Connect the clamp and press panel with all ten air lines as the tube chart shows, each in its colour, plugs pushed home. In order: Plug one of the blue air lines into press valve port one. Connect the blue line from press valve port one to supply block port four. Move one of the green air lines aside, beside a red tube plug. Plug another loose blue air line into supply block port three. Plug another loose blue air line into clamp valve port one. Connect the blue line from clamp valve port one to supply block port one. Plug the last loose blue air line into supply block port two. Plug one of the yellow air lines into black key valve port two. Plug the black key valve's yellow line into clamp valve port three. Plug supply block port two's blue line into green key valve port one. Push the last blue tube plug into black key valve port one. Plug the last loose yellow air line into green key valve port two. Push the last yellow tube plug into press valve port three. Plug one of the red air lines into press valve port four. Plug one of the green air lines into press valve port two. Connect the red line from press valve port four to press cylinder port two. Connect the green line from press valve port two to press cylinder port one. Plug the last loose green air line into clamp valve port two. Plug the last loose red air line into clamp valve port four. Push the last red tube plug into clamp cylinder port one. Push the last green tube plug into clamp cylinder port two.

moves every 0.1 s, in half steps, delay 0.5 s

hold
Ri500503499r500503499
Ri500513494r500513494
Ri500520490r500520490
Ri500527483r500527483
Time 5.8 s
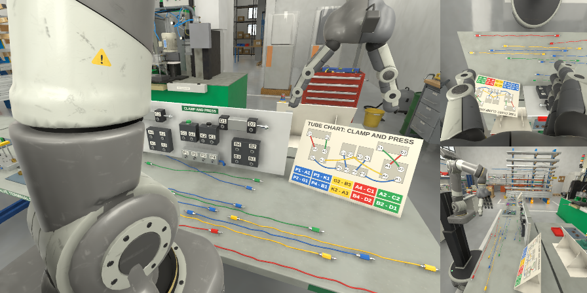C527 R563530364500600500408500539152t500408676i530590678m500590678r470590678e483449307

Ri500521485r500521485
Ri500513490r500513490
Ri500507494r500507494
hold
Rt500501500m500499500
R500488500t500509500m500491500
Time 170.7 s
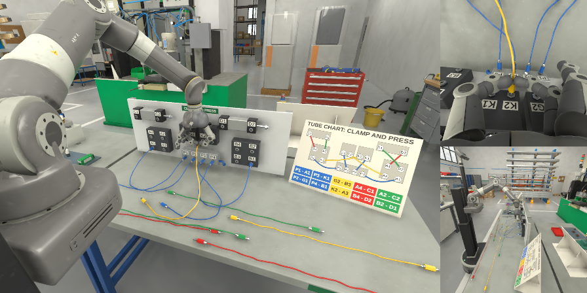C527 R474611475503600509404500530001t500486658i530595676m500510661r470594676e413487411

R503494518
R504492524
R507492528
R506490532
R503492533
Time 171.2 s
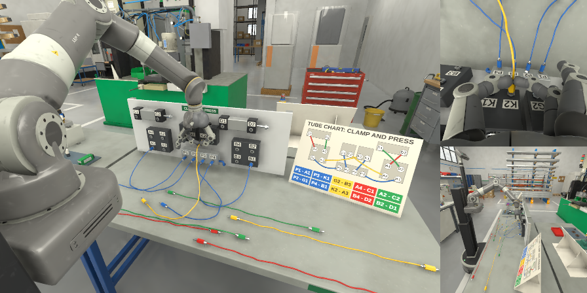C527 R474611476503599511404500528001t500485658i530595676m500510661r470594676e413487411

R500498526
R501496524
R504498524
R502498515
R498496508
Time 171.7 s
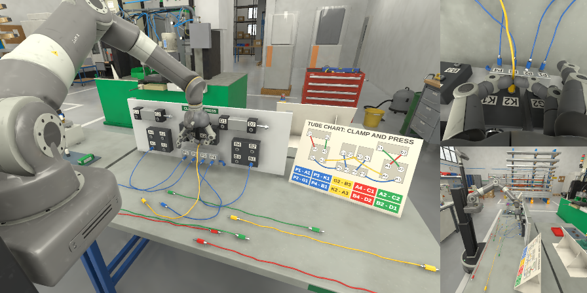C527 R475611477503599512404500527001t500485658i530595676m500510661r470594677e414488411

R496498502
R497498498
R497498498
R497500498
hold
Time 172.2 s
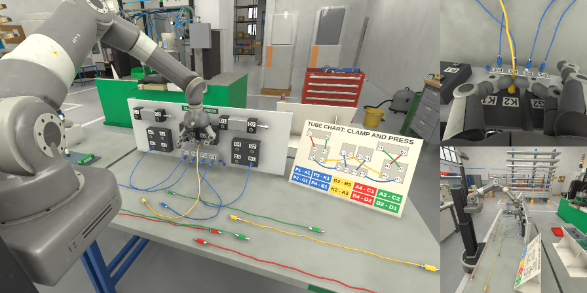C527 R475611477503599513404500527001t500485658i530595676m500510661r470594677e414488411

hold
Rt500507495m500488493
R498496499t500500499m500499500
R496484495t500498500m500501500
R494470487t500497500m500503500
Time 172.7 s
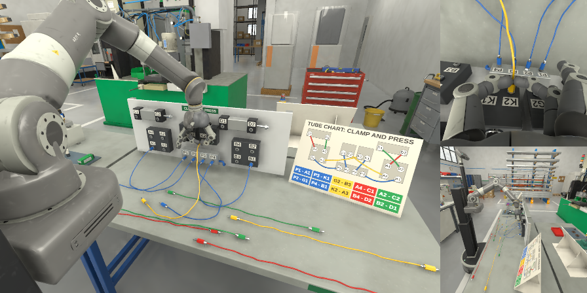C527 R475611477503599514404500527001t500485659i530595676m500510661r470594677e414486411

R486462466t500496500m500505500
R478466444500494500500t500496500i500514493m500507500r500515492
R461484427497478501500i500520489r500520489
R448504416494460501500t500499499i500520488r500520488
R440522418493446503500i500515489r500516489e500458465
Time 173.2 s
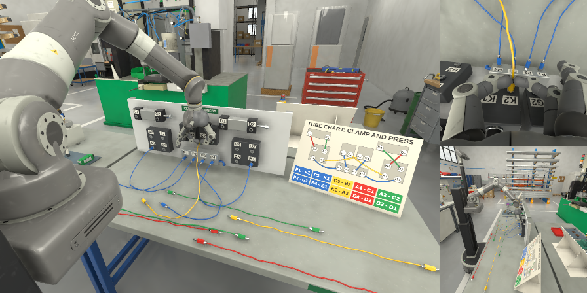C527 R474609476503599514404500527003t500484659i530595676m500510661r470594677e413486410

R437532424492438502500i500510492r500511491e505468473
R441536428493434500500i500507494r500507494
R440536433493432500500m500500499r500503497
R441536436491432499500r500505496
R443538437491432499500i500501499
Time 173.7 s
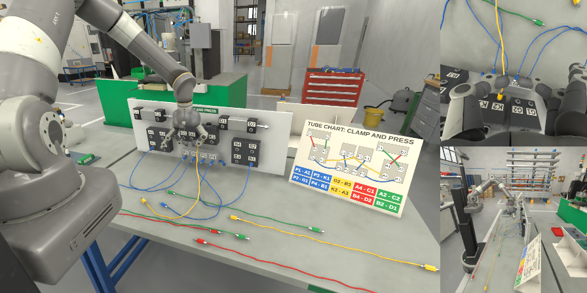C527 R465604461501599513401500511014t500480658i530613666m500517661r470612667e408472401

R439542435492434498500r500503497
R437544431495436497500
R435544430495442497500
R438546429495452497500
R442544434497472498500
